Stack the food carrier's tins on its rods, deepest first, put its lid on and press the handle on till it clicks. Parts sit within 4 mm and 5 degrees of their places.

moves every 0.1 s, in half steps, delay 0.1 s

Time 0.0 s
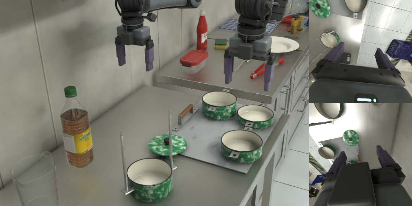C527 R481623548500600500414500550094e527584622 L557615489500600500586500450094e613577558

hold
R500506500 L500506500
R500518500e500518500 L500518500e500518500
R500534500e500536500 L502534501e500536500
R502546501e500544500 L502546501e500544500
R500552500e499542504 L500552500e502542501
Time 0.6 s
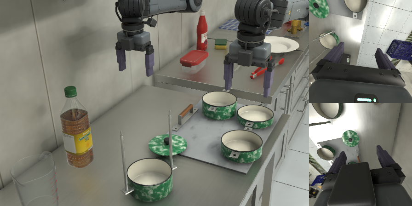C527 R481629548500600500414500550094e527588622 L557621489500600500586500450094e613581558

R500546500e499540502 L500548500e502540501
R500536500e500538500 L500538500e500540500
R500536500e501540498 L498534499e500540500
R500532500e501540496 L500530500e498540499
R500516500e501528496 L500518500e498528499
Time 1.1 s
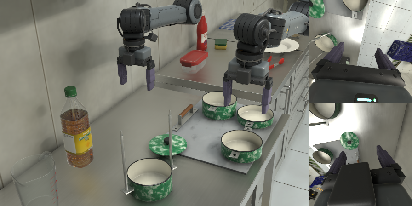C527 R481641548500600500414500550094e527599623 L557633489500600500586500450094e614592558

hold
hold
hold
L502502501
hold
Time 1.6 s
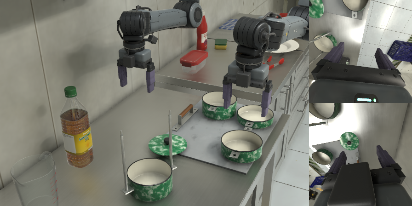C527 R481642548500600500414500550094e527603622 L557634489500600500586500450094e613596557

B499505494
B497516481
B495529465
B493542451
B493551441
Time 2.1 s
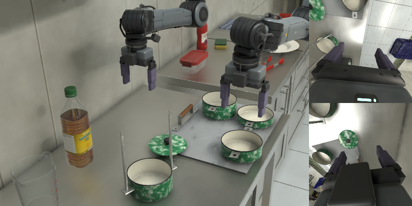C527 R483642554500600500418500557094e533603624 L555634489500600500582500443094e616596554

R503502499 B492555435
B492556434
B493553438
B494546446
B495535458
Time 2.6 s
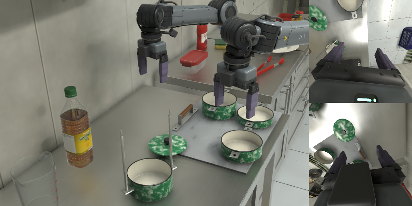C527 R496642571500600500435500576094e564603626 L549634490500600500565500424094e624596536

B496522473
B498509488
B500501493
B500499485
B498501471
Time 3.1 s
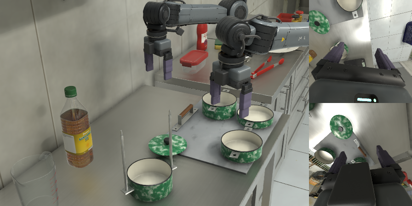C527 R498642576500600500440500580094e570603626 L546634492500600500560500420094e625596533

B497503459
B497503449
B497504440
B497504433
B497505429
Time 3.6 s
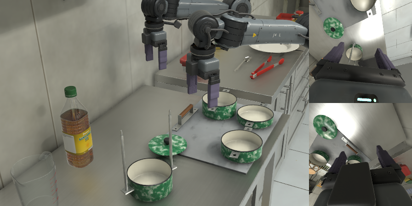C527 R496642603500600500456500590094e575603637 L527634511500600500544500410094e614596536

B497505426
B496505425
B496504426
B497504429
B497504435
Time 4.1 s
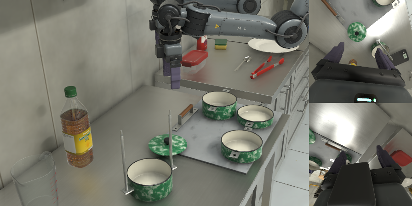C527 R504642642500600500483500599094e589603652 L507634545500600500517500401094e597596545

B497504442
B497503450
B498502460
B499501471
B499501483
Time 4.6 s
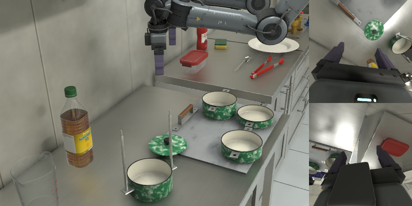C527 R515642667500600500503500600094e601603660 L500634571500600500497500400094e587596554

hold
hold
hold
hold
hold
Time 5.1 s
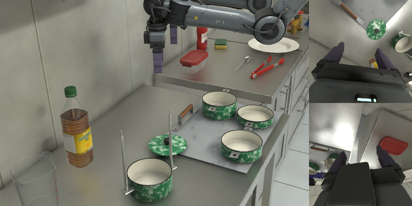C527 R516642669500600500505500600094e603603661 L499634573500600500495500400094e586596555

hold
L513520504500500500460
L529544508500500500460
L547568511500500500460
L552578513500500500460
L552576513500500500460
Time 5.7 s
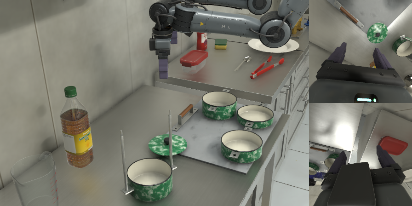C527 R516642669500600500505500600094e603603662 L505643575500600500495500400074e592599554

L547562511500502500464
L537544510500510500500
L529532508501518498500
L525526506501526496500
L528524505499532496500
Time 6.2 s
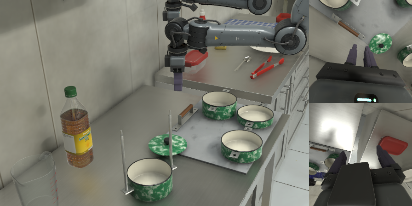C527 R516642669500600500505500600094e603603662 L517658578501600500488500401024e603604552

L530522506499536497500
L529522508499536497500
L531520508499534496500
L532518506499534496500
L532516506499534497500
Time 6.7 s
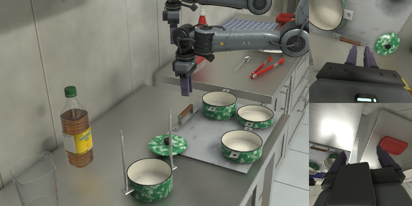C527 R516642669500600500505500600094e603603662 L525665580504600498457500410024e607606552

L534516507497534497500
L533514509497536497500
L533514509499536497500
L534512507499534497500
L534510505497534497500
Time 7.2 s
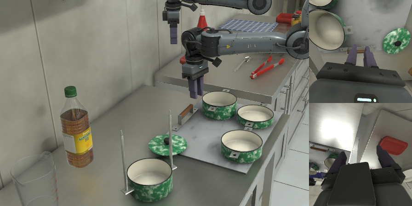C527 R516642669500600500505500600094e603603662 L534669582505600495429500430024e612607550

L535508508497534497500
L535508509497534497500
L535508508496534499500
L534508507496536499500
L534508507496536499500
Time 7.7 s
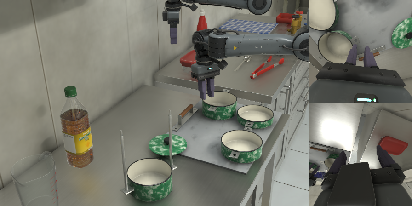C527 R516642669500600500505500600094e603603662 L544671584505599490410500457024e617608547

L534508507496534499500
L534508507496534499500
L534506507496534499500
L533506509496534499500
L535508508496534499500
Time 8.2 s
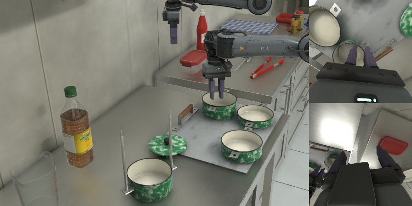C527 R516642669500600500505500600094e603603662 L553673586501599485401499489024e621609543

L533508509498534499500
L534508507498534499500
L533508509496536501500
L533508509496534501500
L531506508497534501500
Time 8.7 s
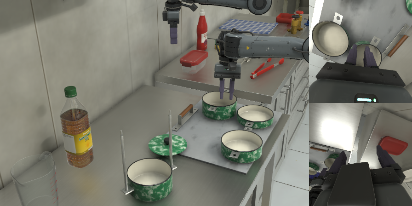C527 R516642669500600500505500600094e603603662 L563676589495598481404500526024e622609536

L529506508497530501500
L523506506498518499500
L515504505
L508502503
L504500501500500500500
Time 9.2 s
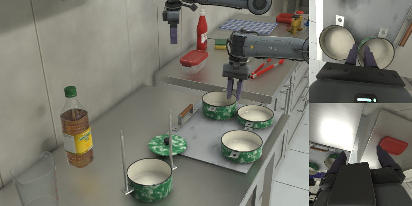C527 R516642669500600500505500600094e603603662 L569677591491598481410500543024e622608532

hold
L500500500
L500502500
L506508513
L511516523
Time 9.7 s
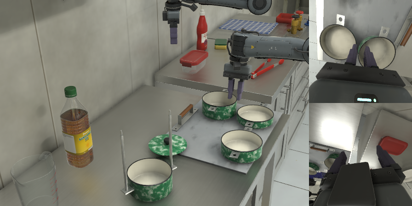C527 R516642669500600500505500600094e603603662 L570677591491598481410500543024e622608532

L511526523500502500500
L506532515
L502532507
L501528503
L500520500
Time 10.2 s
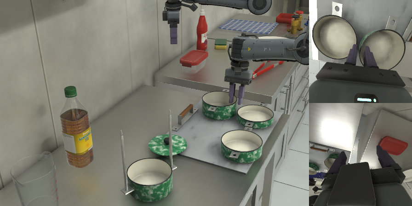C527 R516642669500600500505500600094e603603662 L572686595491598481410500544024e614607532

L501512498
L500506500
L500502500
hold
hold
L500500500500500500476
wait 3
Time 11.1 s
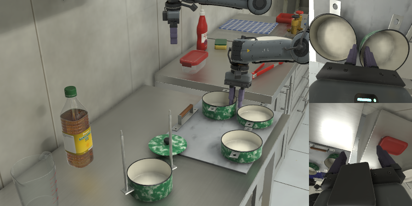C527 R516642669500600500505500600094e603603662 L572687595491598481410500544024e613607532

hold
hold
hold
hold
L500496500
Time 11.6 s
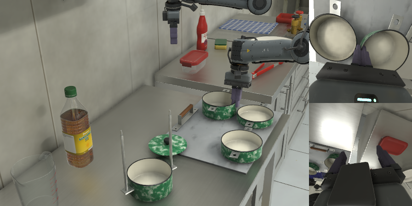C527 R516642669500600500505500600094e603603662 L572687595491598481410500544004e613607532

L502474501
L501448503
L499430502
L497422497
L488418485500504500500
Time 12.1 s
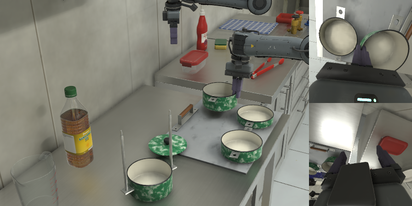C527 R516642669500600500505500600094e603603662 L572675595491598482410500544004e621609534

L477420469500508500500
L462432443499508502500e549502531
L453444427499508502500e534500526
L447448419497510501500
L447450419497510501500
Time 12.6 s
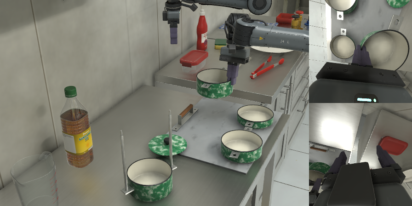C527 R516642669500600500505500600094e603603661 L563657581490598483413500550004e636610544

L445450418499510502500
L445450418499510502500
L445450418501510503500
L445450418503510505500e476498521
L444450420504512508500e473500506
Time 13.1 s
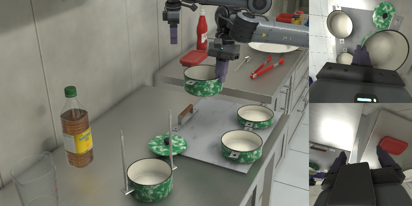C527 R516642669500600500505500600094e603602662 L548642556488598485419499559004e635609555

L441448419504512508500e463500503
L441452417503510509500
L439458416501510509500e448498497
L440462415499510508500e441498487
L439466412498510506500
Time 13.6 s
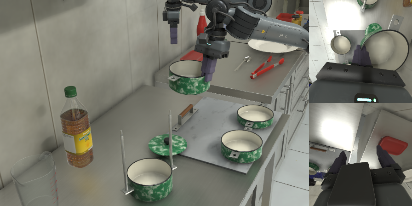C527 R516642669500600500505500600094e603602662 L534631535481598488426494566004e625608556

L439470410497510503500
L437476410496510501500
L438484408497508497500
L440490408497508495500
L440492408497508495500
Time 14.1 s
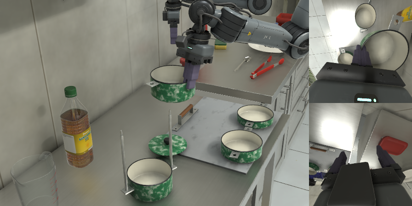C527 R516642669500600500505500600094e603603662 L517626507483598488432497574004e601604545

L438496408497508497500
L438496408496508499500
L442496413498508499500
L452496429499506502500
L465496448
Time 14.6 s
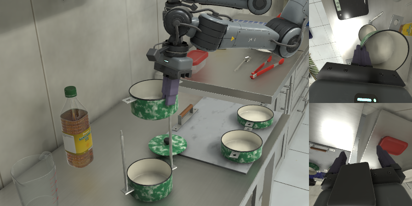C527 R516642669500600500505500600094e603603662 L503625485485598487437501578004e588596528

L477498467
L485498482
hold
hold
L500498500502500501500
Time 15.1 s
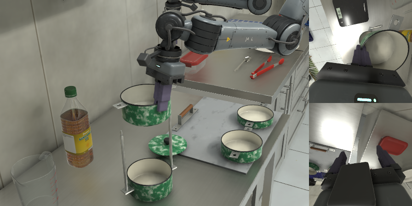C527 R516642669500600500505500600094e603603662 L499625479484598486438501578004e585592520

hold
hold
L497522501
L497544503
L499558502502500501500
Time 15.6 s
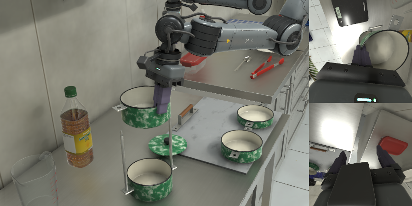C527 R516642669500600500505500600094e603603662 L499629479484598487438500578004e585592520

L500560500
L500554500501500503500
L500544500
L500532500
L500524500
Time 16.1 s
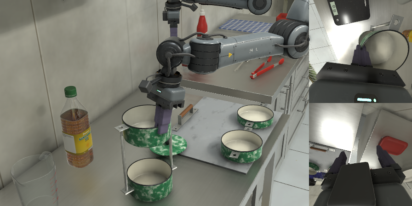C527 R516642669500600500505500600094e603603662 L499643479483598487438499578004e590593515

L500520500
L498522499
L497530501
L499538502
L500550500
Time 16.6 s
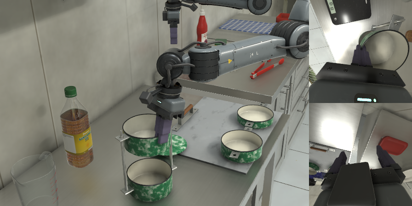C527 R516642669500600500505500600094e603603662 L499651479483598487438499578004e591593513

L500560500
L500564500
L500564500e494496500
L500556500
L499544504
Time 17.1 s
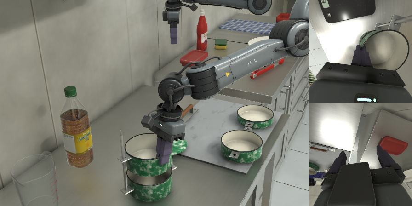C527 R516642669500600500505500600094e603602662 L499670479483598488438499578004e590591511

L500528500
L500516500
hold
hold
hold
hold
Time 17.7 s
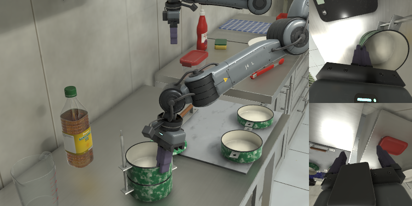C527 R516642669500600500505500600094e603602662 L499674479483598487438499578004e588590510

L500500500500500500520
hold
hold
hold
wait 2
L499488502
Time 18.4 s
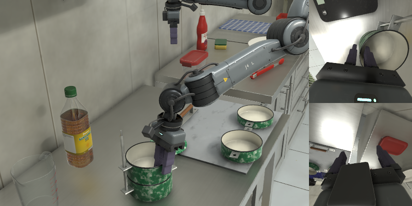C527 R516642669500600500505500600094e603602662 L499674479483598487438500578024e588590510

L499466502
L500442500
L504426501
L520430511500498500500
L545448523501492498500
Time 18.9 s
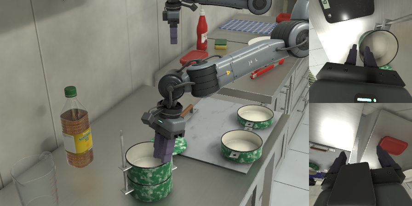C527 R516642669500600500505500600094e603602662 L499660480483598487438499578024e594594512

L569472534501488498500
L583490541500486500500
L592502546501486498500
L594508548501486498500
L592516547500484500500
